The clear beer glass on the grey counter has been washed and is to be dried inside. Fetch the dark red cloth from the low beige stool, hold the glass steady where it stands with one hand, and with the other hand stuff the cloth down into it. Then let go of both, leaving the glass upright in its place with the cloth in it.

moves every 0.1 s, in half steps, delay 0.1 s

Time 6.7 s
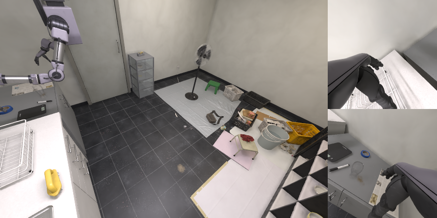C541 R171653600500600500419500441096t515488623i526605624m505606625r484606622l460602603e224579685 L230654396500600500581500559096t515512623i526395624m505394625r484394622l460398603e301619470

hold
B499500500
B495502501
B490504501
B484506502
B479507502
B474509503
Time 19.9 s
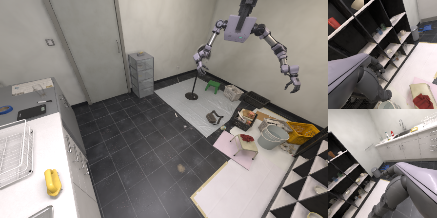C541 R632639577579544457448509415096t515488623i526605624m505606625r484606622l460602603e650626689 L844661532500600500475500597050t515485624i523421626m505421625r486420622l465420609e845591635

R549442438484488487500
R548440442484486489500
R547438446484486489500
R544442454486488489500
R538452463489490492500
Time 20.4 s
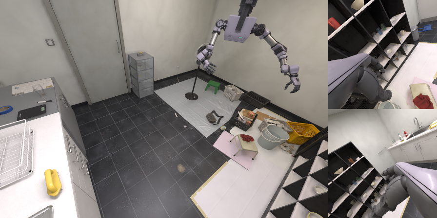C541 R643624564587530461458503409096t515488623i526605624m505606625r484606622l460602603e654622675 L844661532500600500475500597050t515485624i523421626m505421625r486420622l465420609e845591635

R528464473493494495500
R520476482495496497500
R510490492496498497500
hold
hold
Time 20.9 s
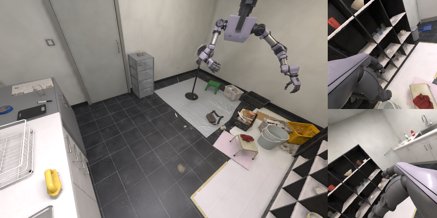C541 R648618560589525463462500408096t515488623i526605624m505606625r484606622l460602603e655620670 L844661532500600500475500597050t515485624i523421626m505421625r486420622l465420609e845591635

hold
R498502500 L500502500
R500508500e498506500 L500506500e500506500
R500514500e500514500 L500514500e502514500
R500522502e500524500 L500522500e502522500
R500528502e500530500 L500528500e502528500
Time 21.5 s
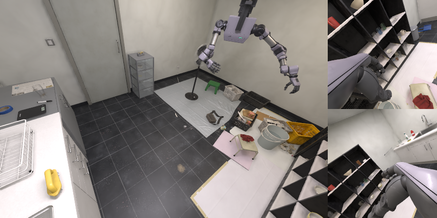C541 R648621560589525463462500408096t515488623i526605624m505606625r484606622l460602603e655623670 L844664532500600500475500597050t515485624i523421626m505421625r486420622l465420609e845594635

R500536500e500536500 L500536500e502534500
R500542500e500540498 L500542500e500542500
R500548500e500544500 L500550500e496550501
R500554500e500544500 L500554500e492556500
R500550500e500542500 L500550500e494552501
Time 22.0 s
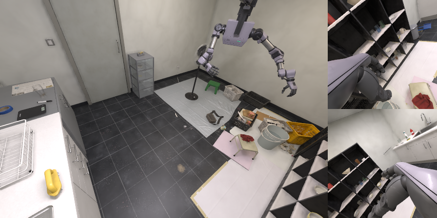C541 R648633560589525463462500408096t515488623i526605624m505606625r484606622l460602603e655634671 L844676532500600500475500597050t515485624i523421626m505421625r486420622l465420609e844606635

R500544500e500542500 L500542500e498544500
R500542500e500542500 L500540500e500540500
R500542500e500540500 L500540500e500540500
R500538500e500540500 L500540500e500540500
R500540500e500540500 L500540500e500542500
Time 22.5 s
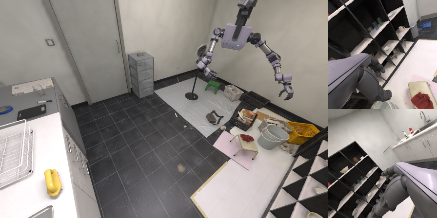C541 R648645560589525463462500408096t515488623i526605624m505606625r484606622l460602603e655644671 L844688532500600500475500597050t515485624i523421626m505421625r486420622l465420609e844617635

R500540500e500540500 L500540500e500540500
R500540500e500540500 L500540500e500540500
R500538500e500540500 L500538500e502538500
R500538500e500542500 L500540500e502540500
R500542500e500542500 L500542500e500544500
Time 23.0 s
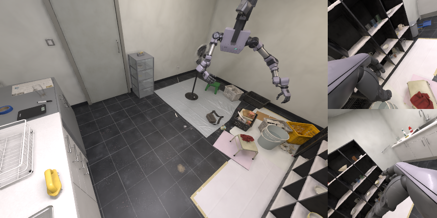C541 R648656560589525463462500408096t515488623i526605624m505606625r484606622l460602603e655655671 L844699532500600500475500597050t515485624i523421626m505421625r486420622l465420609e844628635

R500542500e500540500 L500542500e500542500
R500542500e500540500 L500540500e500540500
R500540500e500540500 L500540500e500540500
R500540500e500540500 L500540500e500540500
R500538500e500540500 L500540500e500540500
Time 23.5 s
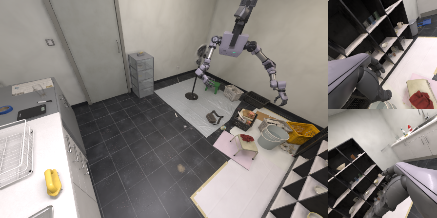C541 R648666560589525463462500408096t515488623i526605624m505606625r484606622l460602603e655666671 L844709532500600500475500597050t515485624i523421626m505421625r486420622l465420609e844639635

R500538500e500540500 L500540500e502540500
R500540500e500542500 L500540500e502540500
R500542500e500542500 L500542500e500542500
R500540500e500542500 L500540500e500540500
R500544500e500542500 L500542500e500542500
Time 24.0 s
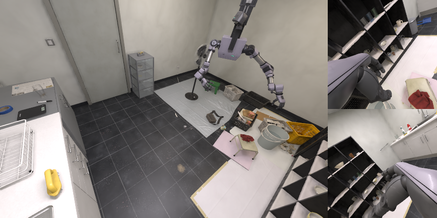C541 R648677560589525463462500408096t515488623i526605624m505606625r484606622l460602603e655677671 L844720532500600500475500597050t515485624i523421626m505421625r486420622l465420609e844650635

R500542500e500542500 L500540500e502540500
R500540500e500542500 L500540500e502540500
R500542500e500542500 L500542500e500542500
R500542500e500542500 L500542500e500542500
R500542500e500542500 L500542500e500542500
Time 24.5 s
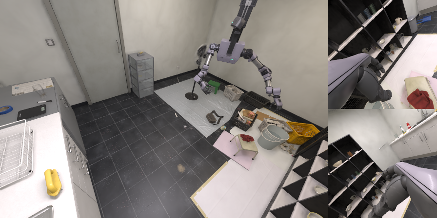C541 R648688560589525463462500408096t515488623i526605624m505606625r484606622l460602603e655688671 L844731532500600500475500597050t515485624i523421626m505421625r486420622l465420609e844661635

R500542500e500542500 L500542500e500542500
R500540500e500540500 L500540500e500542500
R500540500e500540500 L500540500e500542500
R500540500e500540500 L500540500e500540500
R500538500e500540500 L500538500e502538500
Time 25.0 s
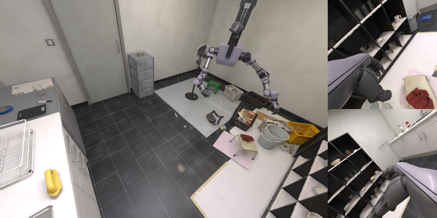C541 R648699560589525463462500408096t515488623i526605624m505606625r484606622l460602603e655699671 L844742532500600500475500597050t515485624i523421626m505421625r486420622l465420609e844672635

R500534500e500540498 L500534500e504532499
R500528500e500538498 L500528498e508526500
R500520500e500528498 L500520500e506518499
R500512500e500514498 L500512500e502512500
hold
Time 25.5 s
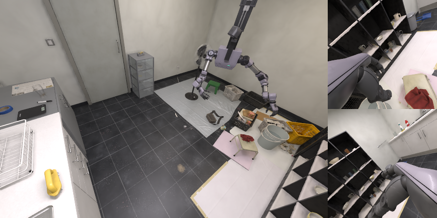C541 R648706560589525463462500408096t515488623i526605624m505606625r484606622l460602603e655707670 L844748532500600500475500597050t515485624i523421626m505421625r486420622l465420609e846678635

hold
hold
hold
R500502500 L500504500
R500508500e500508500 L500508500e500508500
R500516500e500516500 L500516500e502514500
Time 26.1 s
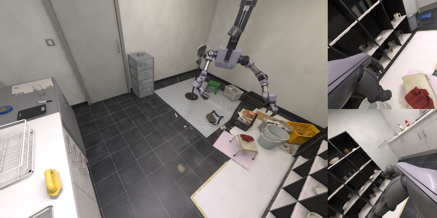C541 R648706560589525463462500408096t515488623i526605624m505606625r484606622l460602603e655708670 L844749532500600500475500597050t515485624i523421626m505421625r486420622l465420609e845679635

R500524500e500524500 L500522500e502522500
R500530500e500530500 L500530500e500530500
R500536500e500536500 L500536500e500536500
R500544500e500540500 L500544500e498544502
R500550500e500542500 L500550500e494550501
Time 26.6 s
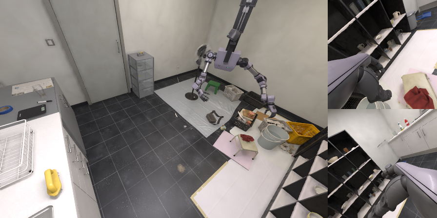C541 R648716560589525463462500408096t515488623i526605624m505606625r484606622l460602603e655716670 L844759532500600500475500597050t515485624i523421626m505421625r486420622l465420609e845687635

R500552500e500542500 L500552500e492554500
R500546500e500542500 L500548500e496548501
R500540500e500542500 L500540500e502540500
R500542500e500544500 L500542500e502542500
R500544500e500544500 L500544500e500544500
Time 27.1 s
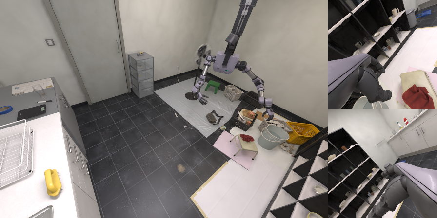C541 R648729559589525463462500408096t515488623i526605624m505606625r484606622l460602603e655727671 L844772532500600500475500597050t515485624i523421626m505421625r486420622l465420609e844700635

R500544500e500542500 L500544500e500544500
R500544500e500542500 L500542500e500544500
R500542500e500542500 L500542500e500542500
R500538500e500540500 L500538500e502538500
R500542500e500542500 L500542500e500542500
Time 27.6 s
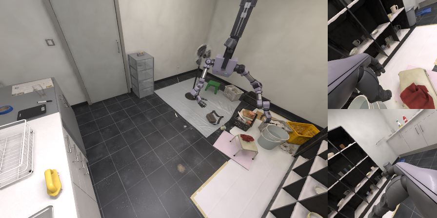C541 R648739560589525463462500408096t515488623i526605624m505606625r484606622l460602603e655739671 L844782532500600500475500597050t515485624i523421626m505421625r486420622l465420609e844711635

R500542500e500542500 L500542500e500542500
R500540500e500542500 L500540500e500540500
R500538500e500540500 L500538500e502538500
R500544500e500542500 L500544500e498544500
R500544500e500542500 L500544500e498544500
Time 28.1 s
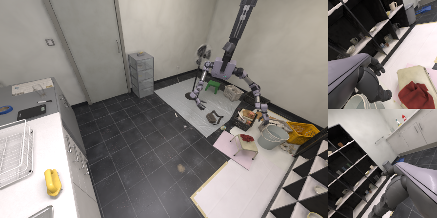C541 R648750559589525463462500408096t515488623i526605624m505606625r484606622l460602603e655750671 L844793532500600500475500597050t515485624i523421626m505421625r486420622l465420609e844722635

R500542500e500542500 L500542500e500542500
R500540500e500542500 L500540500e502540500
R500540500e500542500 L500540500e502540500
R500542500e500542500 L500542500e500542500
R500540500e500542500 L500542500e500542500
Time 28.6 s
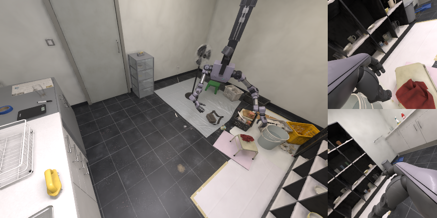C541 R648761560589525463462500408096t515488623i526605624m505606625r484606622l460602603e655761671 L844804532500600500475500597050t515485624i523421626m505421625r486420622l465420609e844733635

R500542500e500542500 L500542500e500542500
R500544500e500542500 L500544500e500544500
R500544500e500542500 L500544500e500544500
R500542500e500542500 L500542500e500542500
R500540500e500542500 L500540500e502540500
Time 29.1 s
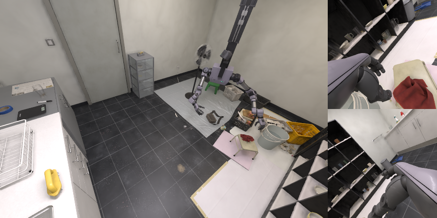C541 R648772560589525463462500408096t515488623i526605624m505606625r484606622l460602603e655772671 L844815532500600500475500597050t515485624i523421626m505421625r486420622l465420609e844745635

R500540500e500542500 L500540500e500540500
R500542500e500542500 L500542500e500542500
R500542500e500542500 L500540500e500540500
R500542500e500542500 L500540500e500540500
R500542500e500542500 L500542500e500542500
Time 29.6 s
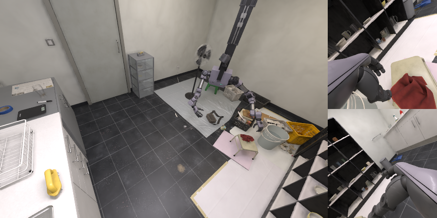C541 R648783560589525463462500408096t515488623i526605624m505606625r484606622l460602603e655783671 L844826532500600500475500597050t515485624i523421626m505421625r486420622l465420609e844756635

R500540500e500542500 L500542500e500542500
R500538500e500542500 L500538500e504538501
R500532500e500542498 L500530500e508530500
R500522500e500532498 L500524500e506522499
R500516500e500520498 L500516500e502516500
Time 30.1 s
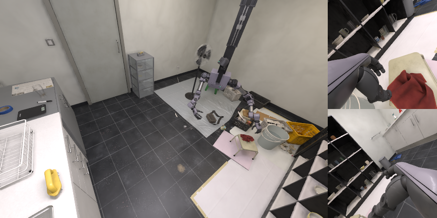C541 R648792560589525463462500408096t515488623i526605624m505606625r484606622l460602603e655794670 L844835532500600500475500597050t515485624i523421626m505421625r486420622l465420609e845764635

R500508500e500508500 L500508500e500508500
hold
hold
hold
L497514493
L492530488
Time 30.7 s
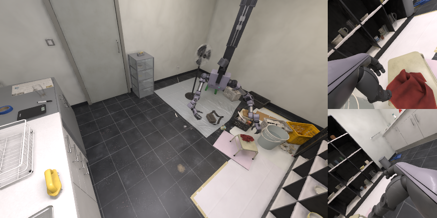C541 R648793560589525463462500408096t515488623i526605624m505606625r484606622l460602603e655795670 L844836532500600500475500597050t515485624i523421626m505421625r486420622l465420609e844767634

L482554478
L473572472
L469582469
L473580472
L484574480498498498500
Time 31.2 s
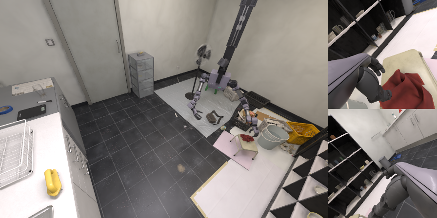C541 R648793560589525463462500408096t515488623i526605624m505606625r484606622l460602603e655795670 L839853525499600501475499597050t515485624i523421626m505421625r486420622l465420609e824784626

L494566489
L499560496
L500552500
L500538500
L500524500
